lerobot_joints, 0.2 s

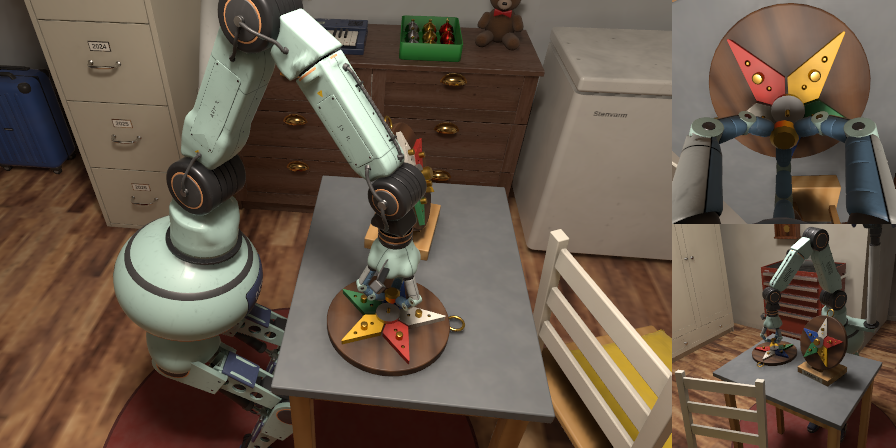R joints 26 8 121 8 39 -162, 345 -168 78, 3 -1 -100, -65 76 -3, 23, tips 0 -21 132, 18 10 132, -16 9 131. Torso joints 162. Base. Camera 289 -855 828, -6 77 -64, 100 7 0
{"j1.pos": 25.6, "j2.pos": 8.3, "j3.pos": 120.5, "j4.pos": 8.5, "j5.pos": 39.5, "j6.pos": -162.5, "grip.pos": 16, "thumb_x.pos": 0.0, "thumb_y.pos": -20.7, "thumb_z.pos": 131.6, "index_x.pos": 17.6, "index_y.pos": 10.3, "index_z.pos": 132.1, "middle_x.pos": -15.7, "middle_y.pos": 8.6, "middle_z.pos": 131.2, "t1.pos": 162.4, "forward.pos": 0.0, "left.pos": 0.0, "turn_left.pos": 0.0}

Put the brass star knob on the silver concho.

{"j1.pos": 26.0, "j2.pos": 10.1, "j3.pos": 120.4, "j4.pos": 7.8, "j5.pos": 39.5, "j6.pos": -164.5, "grip.pos": 6, "thumb_x.pos": 0.0, "thumb_y.pos": -14.3, "thumb_z.pos": 128.1, "index_x.pos": 7.7, "index_y.pos": 4.2, "index_z.pos": 126.1, "middle_x.pos": -7.0, "middle_y.pos": 4.8, "middle_z.pos": 125.7, "t1.pos": 162.4, "forward.pos": 0.0, "left.pos": 0.0, "turn_left.pos": 0.0}
